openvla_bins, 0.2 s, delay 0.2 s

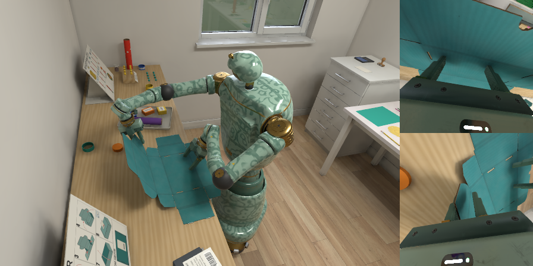R -311 47 1299, 27 79 55, 96 -26 -11, 28. L -61 150 1341, -57 74 35, 34 60 -72, 91. Base. Camera 972, 6 -78 -62

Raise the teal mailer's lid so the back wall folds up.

127 127 128 127 128 128 0 128 128 128 128 128 128 211 128 128 128
